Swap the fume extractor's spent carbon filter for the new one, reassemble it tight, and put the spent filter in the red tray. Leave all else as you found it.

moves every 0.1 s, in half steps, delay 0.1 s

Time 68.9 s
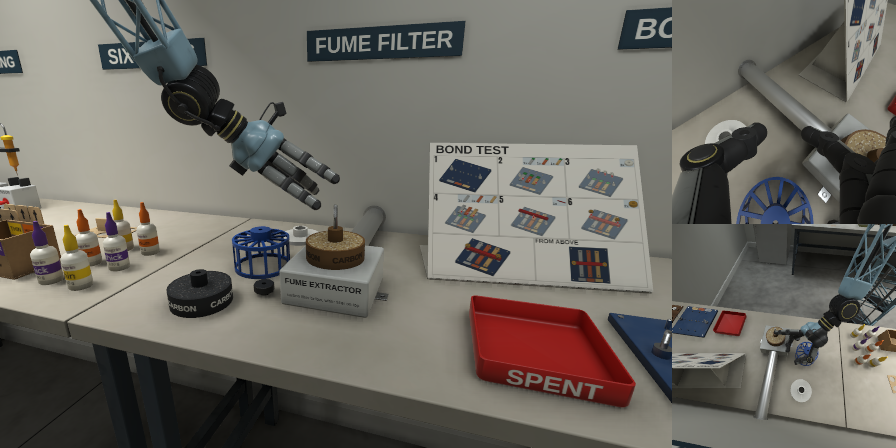C518 R483538439568566533546498411043t500466676i530625657m500533678r470625656e391404362

R536444413501504498500
R536448411501504498500
R538456412501506498500
R536474413501506498500
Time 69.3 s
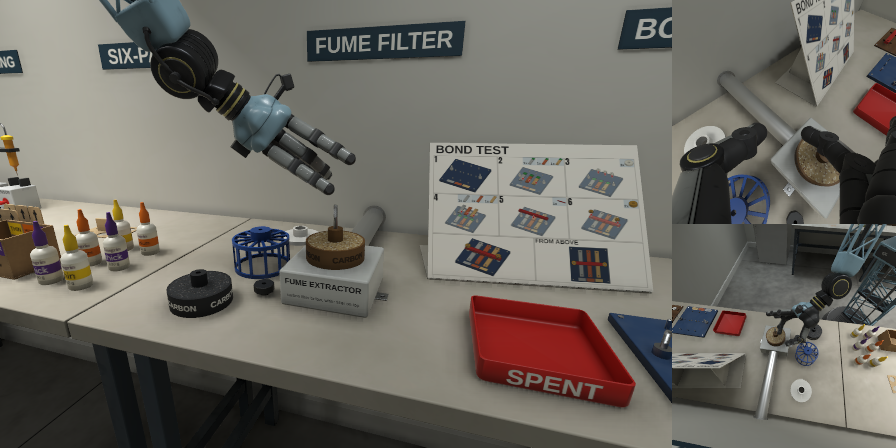C518 R491527420570564531543498410043t500466676i530625657m500533678r470625656e389395348

R532502420502506496500
R529536434502506496500
R519572456502506496500
R511592474
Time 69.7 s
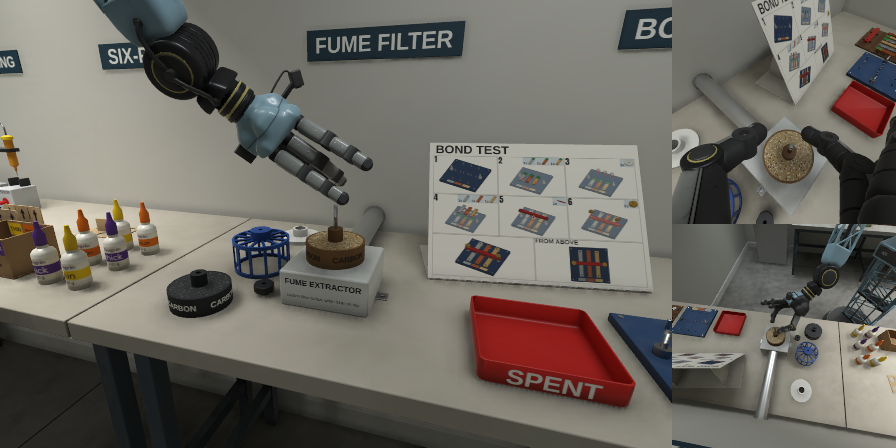C518 R497530405572563529539498408043t500466676i530625657m500533678r470625656e392395337

R505596489502504496500
R502586494
R498566499
R498540499500502500500
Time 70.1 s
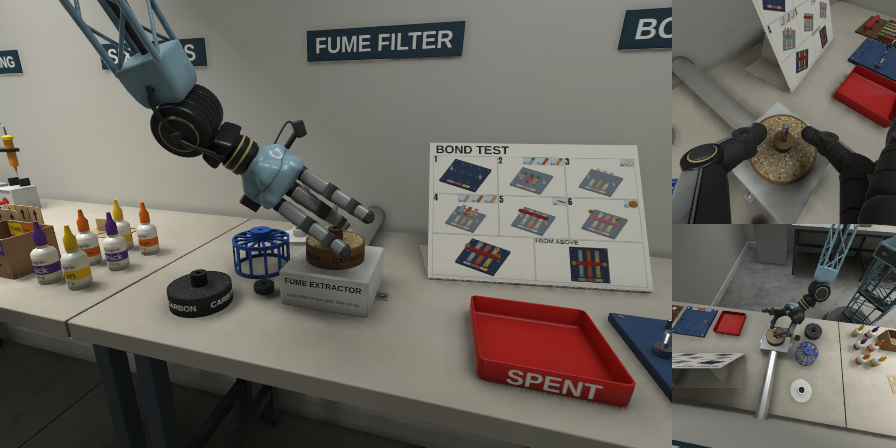C518 R498549403574561528537498407043t500466676i530625657m500533678r470625656e403410334

R498518499
hold
hold
R500498500
hold
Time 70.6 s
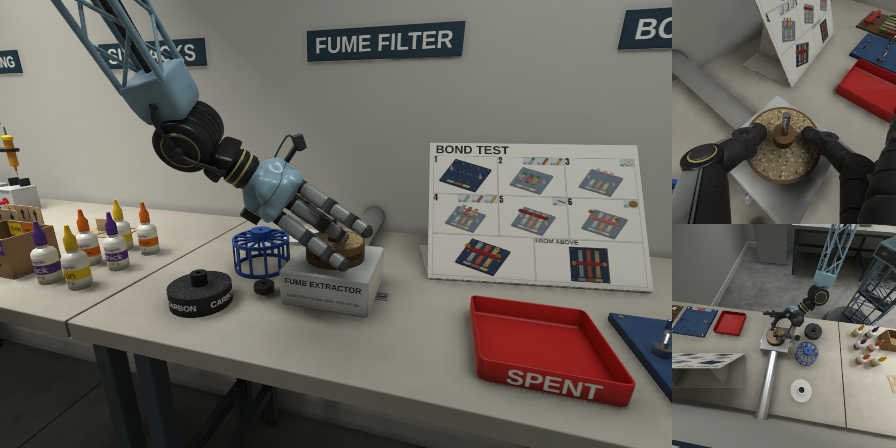C518 R498552402574561527536498407043t500466676i530625657m500533678r470625656e405414334

Rt500502500m500499500
R500502500t500505500m500495500
R500504500501500498500t500509500m500492500
R500504500t500507500m500489500
Rt500506500m500495500
